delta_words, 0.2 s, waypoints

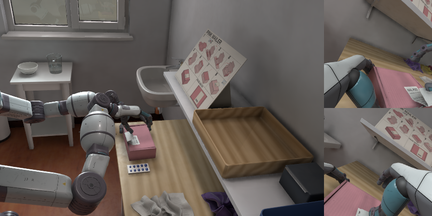R -53 827 1173, 38 92 10, 89 -39 24, 72, tips 21 17 153, 30 109 154, 5 110 154. L -71 931 1286, 21 53 -82, -97 0 -24, 119, tips 21 24 146, 29 -135 149, 6 -129 155. Base. Camera 1746, 4 51 86, 100 -8 0

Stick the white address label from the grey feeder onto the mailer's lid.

R left 8 up 6 near 4 tipaway 1 tipright 3 close 1t500501500i500500500m500500500 L right 0 tipaway 0t499495501i500503501m500509501 B499500500
